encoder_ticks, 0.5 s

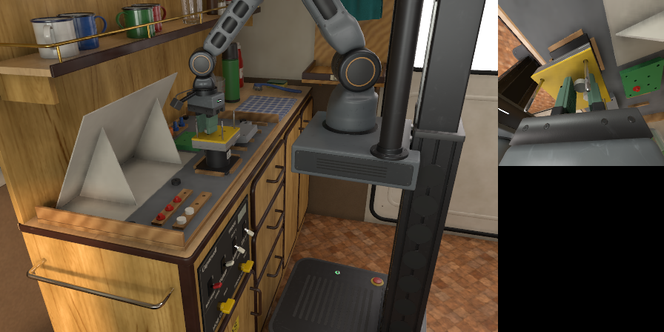R joints -22 26 114 0 39 -56, 442 153 939, 0 0 -100, 98 -20 0, 21. Torso joints 537. Base. Camera -80 1121 1341, 34 -83 -44, -93 -37 -2
1799,2348,3350,2047,2495,1407,21,537,0,0,2048

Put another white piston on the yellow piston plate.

1800,2363,3351,2047,2480,1407,36,537,0,0,2048
